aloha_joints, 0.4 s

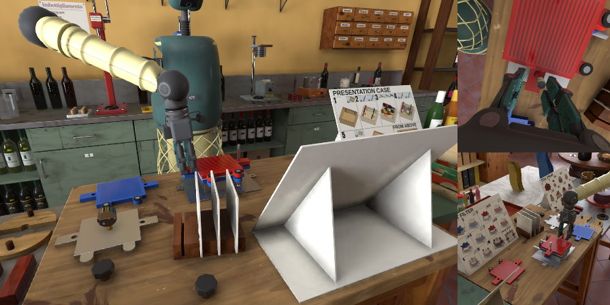R joints 113 32 59 99 111 66 -39, 760 -78 79, -2 10 -100, 99 11 -1, 42. Torso joints 617. Base. Camera 1468 -117 388, -91 22 -36, 23 97 0
[1.970, 0.558, 1.030, 1.730, 1.945, 1.146, -0.688, 0.37, 0.617, 0.000, 0.000, 0.000]

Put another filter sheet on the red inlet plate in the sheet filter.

[2.004, 0.580, 1.042, 1.731, 1.969, 1.179, -0.704, 0.37, 0.617, 0.000, 0.000, 0.000]
